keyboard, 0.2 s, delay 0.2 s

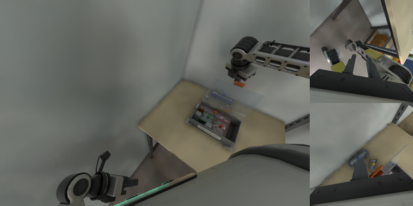R 432 338 437, 51 84 20, 37 0 -93, 0. L -95 525 22, 56 82 9, 83 -55 -12, 32. Base. Head -18 50. Camera 1340, 0 77 64, 100 0 0

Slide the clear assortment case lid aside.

R> a17 r7 s23
